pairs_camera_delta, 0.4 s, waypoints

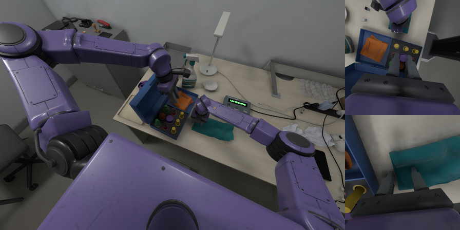R 163 47 749, 4 48 87, 92 33 -22, 46. L 13 -80 558, 32 55 77, -36 82 -44, 19. Base. Head 25 62. Camera 697, 0 -47 -88

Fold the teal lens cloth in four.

R: position x=+2 y=+1 z=+1 grip=-12
